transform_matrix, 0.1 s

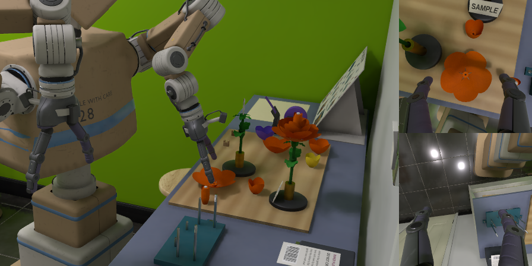R 332 -364 235, 0 0 -100, 0 100 0, 126, tips 0 -74 146, 0 74 147. L 390 127 69, 34 16 -92, 43 -90 0, 126, tips 0 75 146, 0 -74 147. Base. Camera 963 -981 651, -45 81 -36, 87 50 4
right matrix: -1.000 0.000 -0.002 0.332 0.000 1.000 0.000 -0.364 0.002 0.000 -1.000 0.235; gripper: 0.126; thumb: 0.000 -0.074 0.146; index: 0.000 0.074 0.147
left matrix: 0.832 0.434 0.344 0.390 0.402 -0.901 0.164 0.127 0.382 0.002 -0.924 0.069; gripper: 0.126; thumb: 0.000 0.075 0.146; index: 0.000 -0.074 0.147
base: 0.000 0.000 0.000

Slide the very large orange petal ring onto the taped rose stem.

right matrix: -1.000 0.000 -0.001 0.332 0.000 1.000 -0.001 -0.364 0.001 -0.001 -1.000 0.235
left matrix: 0.832 0.434 0.346 0.390 0.398 -0.901 0.173 0.127 0.387 -0.006 -0.922 0.069
